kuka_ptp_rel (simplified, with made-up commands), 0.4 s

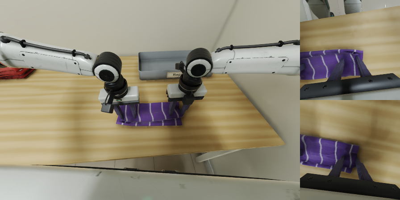R joints 99 34 -105 113 94 -77 69, 397 -109 16, 0 2 -100, 15 -99 -2, 46. L joints 103 36 -109 120 94 -73 90, 365 115 16, 0 -3 -100, -14 99 -3, 46. Torso joints 273. Base. Head 3 53. Camera 144 4 434, 60 3 -80, 5 -100 0

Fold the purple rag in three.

R: PTP_REL {A1 1.76, A2 0.41, A3 1.63, A4 0.39, A5 2.24, A6 -1.91, A7 -0.20}
R: GRIP(46.4)
L: PTP_REL {A1 1.91, A2 0.59, A3 1.87, A4 0.26, A5 2.77, A6 -2.00, A7 -0.63}
L: GRIP(46.5)
